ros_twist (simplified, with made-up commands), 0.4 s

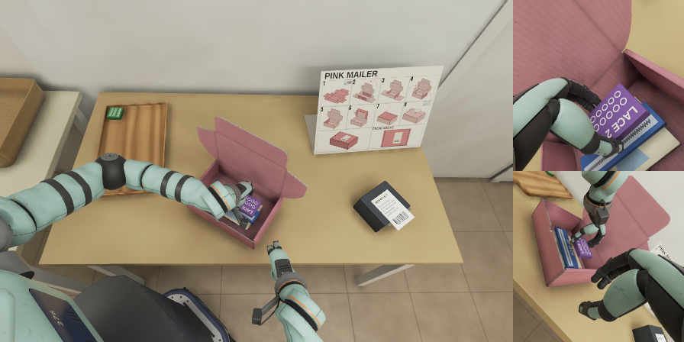R 435 -137 163, 13 16 -98, 63 75 20, 30, tips 12 18 105, 18 61 105, 4 61 105. L 529 55 89, 0 1 -100, -98 -18 0, 50, tips 13 -6 105, 18 -69 105, 3 -69 105. Base. Camera 273 -190 897, 39 31 -87, 67 -74 4

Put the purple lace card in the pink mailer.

right_twist: {linear: {x: 0.000, y: 0.001, z: 0.000}, angular: {x: 0.00, y: 0.00, z: 0.00}}
right_gripper: {position: 0.030}
right_thumb: {thumb_x: 0.000, thumb_y: 0.000, thumb_z: 0.000}
right_index: {index_x: 0.000, index_y: 0.000, index_z: 0.000}
right_middle: {middle_x: 0.000, middle_y: 0.000, middle_z: 0.000}
left_twist: {linear: {x: 0.000, y: 0.002, z: -0.107}, angular: {x: 0.00, y: 0.00, z: 0.00}}
left_gripper: {position: 0.035}
left_thumb: {thumb_x: 0.000, thumb_y: 0.000, thumb_z: 0.000}
left_index: {index_x: 0.000, index_y: 0.000, index_z: 0.000}
left_middle: {middle_x: 0.000, middle_y: 0.000, middle_z: 0.000}
cmd_vel: {linear: {x: 0.000, y: 0.000}, angular: {z: 0.000}}
